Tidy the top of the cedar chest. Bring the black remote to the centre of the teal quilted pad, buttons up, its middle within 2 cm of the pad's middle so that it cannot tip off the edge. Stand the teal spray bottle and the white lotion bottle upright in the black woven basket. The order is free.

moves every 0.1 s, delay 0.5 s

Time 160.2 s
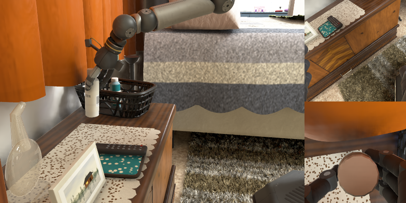C518 R448556495447584515528500596036t500475645i523522646m500529647r477524647e563496522 L600540405429555544567535565126t500576645i523426647m500426647r477426647e726499377

R532498544500504500500
R533502543500503500500e532511513
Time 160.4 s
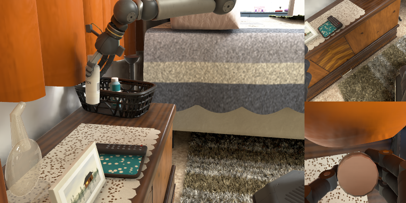C518 R451545498447584515529500596036t500474645i523522646m500528647r477524646e566498526 L600541405429554544567535565126t500576645i523426647m500426647r477426647e726499377

R531510541500503500500e531509513
R529521538
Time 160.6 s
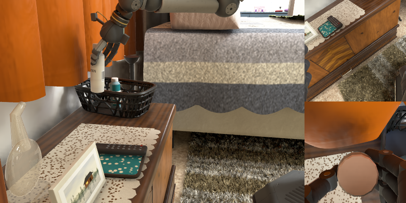C518 R456539506448584517531500595036t500474645i523522646m500528647r477524646e573501530 L599540405429554544567535565126t500576645i523426647m500426647r477426647e726499377

R522527528
R512529515
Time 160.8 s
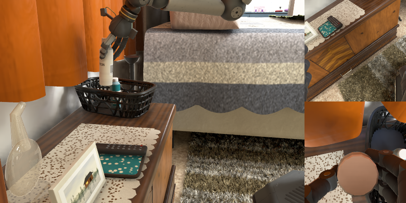C518 R463538516449584518534500594036t500474645i523522646m500528647r477524646e581504533 L600540405429554544567535565126t500576645i523426647m500426647r477426647e726499377

R505523506
R502510501
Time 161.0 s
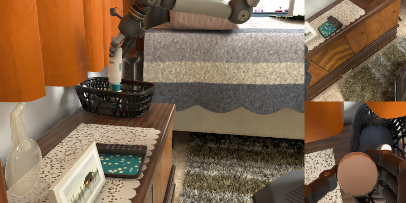C518 R470539525449584519536501593036t500474645i523522646m500528647r477524646e588506537 L600540405429555544567535565126t500576645i523426647m500426647r477426647e726499377

R501501500
hold
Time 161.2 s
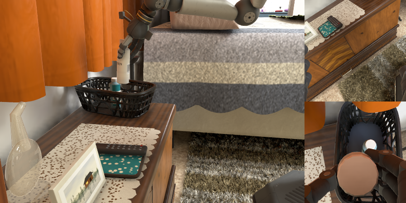C518 R476544533449584519537501593036t500474645i523522646m500528647r477524646e595507540 L600540405429555544567535565126t500576645i523426647m500426647r477426647e726499377

hold
hold
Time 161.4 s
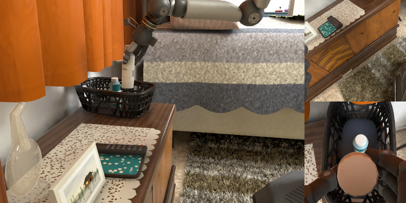C518 R478551536449584519537501593036t500474645i523522646m500528647r477524646e596507542 L600540405429555544567535565126t500576645i523426647m500426647r477426647e726499377

R501500499
hold
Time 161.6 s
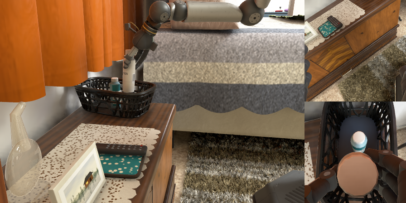C518 R478552536449584519537501593036t500474645i523522646m500528647r477524646e596507542 L599540405429555544567535565126t500576645i523426647m500426647r477426647e726499377

R502499499
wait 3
R500516499501501498500
R500532499502501497500e490495505
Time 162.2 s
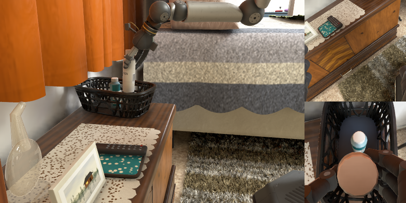C518 R478552536449584519537501593036t500474645i523522646m500528647r477524646e596507542 L599540405429555544567535565126t500576645i523426647m500426647r477426647e726499377

R500539500502500496500e489494505
R500537501502500497500
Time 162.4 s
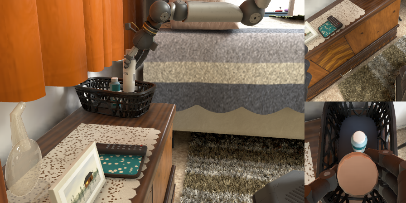C518 R478552536449584519537501593036t500474645i523522646m500528647r477524646e596507542 L600540405429555544567535565126t500576645i523426647m500426647r477426647e726499377

R501527500501500498500
R502517499
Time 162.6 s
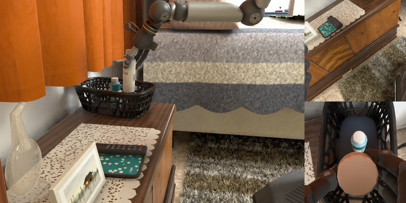C518 R478555536451585520537500593036t500474645i523522646m500528647r477524646e596507542 L600540405429554544567535565126t500576645i523426647m500426647r477426647e726499377

R501506499
hold
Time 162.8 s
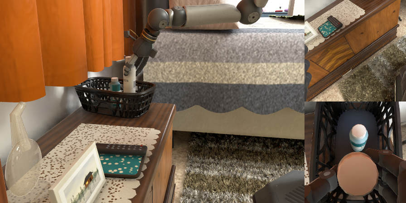C518 R478563536453586522537497593036t500474645i523522646m500528647r477524646e593505543 L600540405429555544567535565126t500576645i523426647m500426647r477426647e726499377

hold
R501500500t500507498i500499499m500493498r500496498
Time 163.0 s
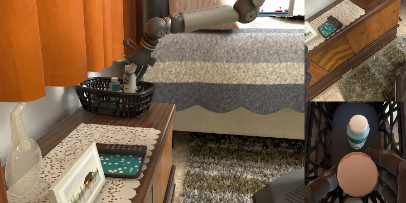C518 R478570536455586523537495593036t500474645i523522646m500528647r477524646e591505543 L599540405429555544567535565126t500576645i523426647m500426647r477426647e726499377

Rt500499500i500499500m500499500r500499500
Ri500501500m500501500r500501500
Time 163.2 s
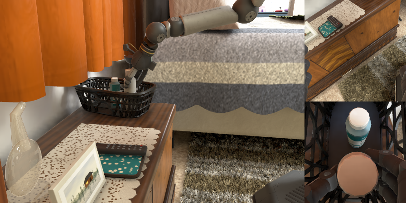C518 R478572536455586523537495593036t500474645i523522646m500528647r477524646e591505542 L599540405429555544567535565126t500576645i523426647m500426647r477426647e726499377

R500500500i500501500
Rt500500499i500502500m500501500r500502500
Rt500499500i500502500m500501500r500502500
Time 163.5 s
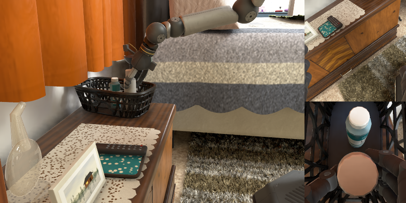C518 R478572536455586523537495593036t500474645i523522646m500528647r477524646e591505542 L600540405429555544567535565126t500576645i523426647m500426647r477426647e726499377

Rt500495500i500506500m500505500r500507500
Rt500491500i500512500m500508499r500510500
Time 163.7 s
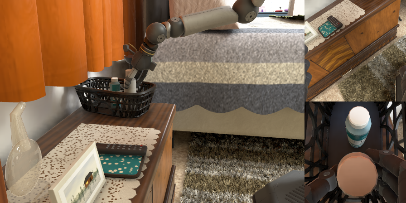C518 R478572536455586523537495593039t500473645i523522646m500529647r477524646e591505542 L600540405429555544567535565126t500576645i523426647m500426647r477426647e726499377

Rt500489500i500515500m500510499r500512500
Rt500491500i500510500m500506499
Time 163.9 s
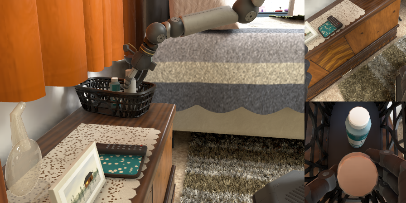C518 R478572536455586523537495593040t500473645i523523646m500530647r477525646e591505542 L600540405429555544567535565126t500576645i523426647m500426647r477426647e726499377

Rm500502499
Rm500499500
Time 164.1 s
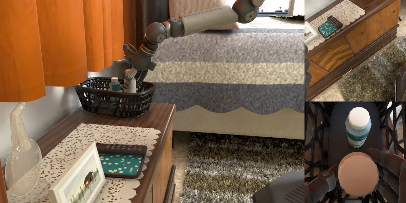C518 R478572536455586523537495593042t500472645i523525646m500532647r477527646e591505542 L600540405429555544567535565126t500576645i523426647m500426647r477426647e726499377

R501494500
R501481499
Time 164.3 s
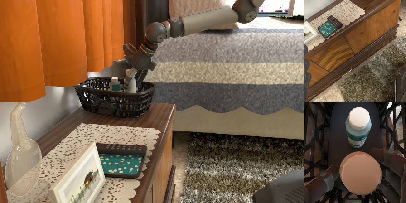C518 R478572536455586523537495593057t500465645i523536646m500539647r477535646e591505542 L600540405429555544567535565126t500576645i523426647m500426647r477426647e726499377

R500467499500499499500
R500456500499496498500
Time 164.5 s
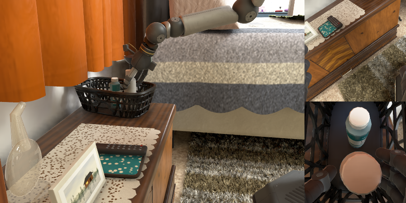C518 R478572536455586523537495593060t500462645i523538646m500540646r477538646e591505542 L600540405429555544567535565126t500576645i523426647m500426647r477426647e726499377

R500455501499493497500e496506484
R500464501500492496500e490506478
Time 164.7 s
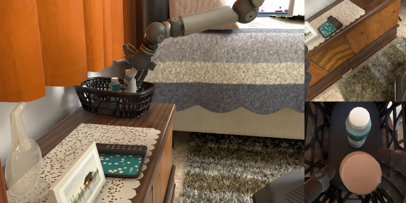C518 R478571536455586523537495593061t500461645i523538646m500539646r477538646e591505542 L599540405429555544567535565126t500576645i523426647m500426647r477426647e726499377

R499478501500493496500e489505477
R500492500e493502486
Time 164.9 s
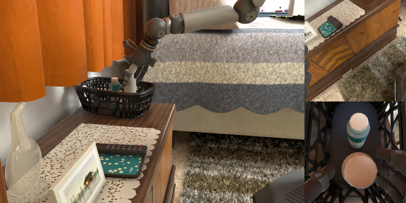C518 R478564536455587522537495593060t500461645i523538646m500539647r477538646e592506542 L600540405429555544567535565126t500576645i523426647m500426647r477426647e726499377

R501499500e497500494
hold
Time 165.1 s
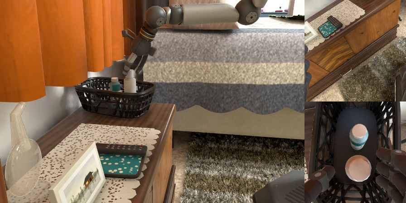C518 R478553536456588519531495595060t500461645i523538646m500539647r477538646e592507539 L600540405429554544567535565126t500576645i523426647m500426647r477426647e726499377

hold
Rt500497501i500504501m500502501r500504501
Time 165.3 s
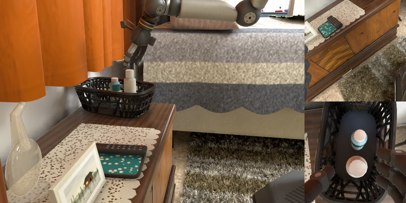C518 R478548536457589516526494596060t500461645i523538646m500539647r477538646e590508535 L600540405429554544567535565126t500576645i523426647m500426647r477426647e726499377

Rt500489503i500517502m500510502r500517501
Rt500478503i500542497m500522502r500537499
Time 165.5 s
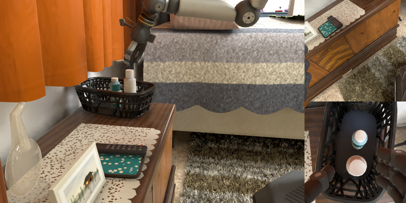C518 R478547536458589516525494597060t500461645i523538646m500539647r477538646e590508534 L599540405429555544567535565126t500576645i523426647m500426647r477426647e726499377

Rt500470501i500552488m500530500r500555485
Rt500473498i500541485m500526498r500542486
Rt500482497i500523487r500525487
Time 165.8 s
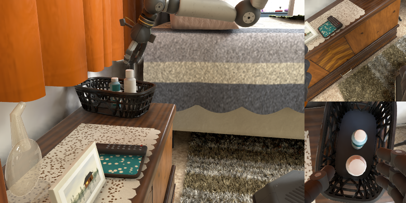C518 R478547536458589516525494597061t500460645i523539646m500539647r477539647e590508534 L600540405429555544567535565126t500576645i523426647m500426647r477426647e726499377

Ri500514490r500513490
Ri500508494
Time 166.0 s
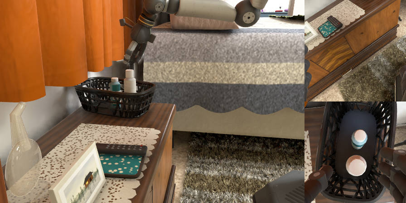C518 R478547536458589516525494597079t500451647i523556648m500548649r477555648e590508534 L600540405429555544567535565126t500576645i523426647m500426647r477426647e726499377

Ri500505496
R500501492t500502500m500497500
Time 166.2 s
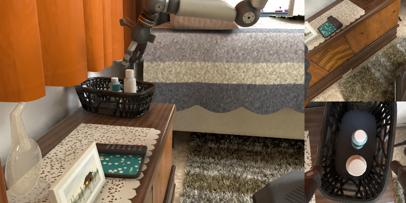C518 R478547536458589516525494597117t500433648i523589639m500568648r477590639e590508534 L600540405429555544567535565126t500576645i523426647m500426647r477426647e726499377

R500504478500499500500t500506500m500493500
R500506463t500510500m500490500
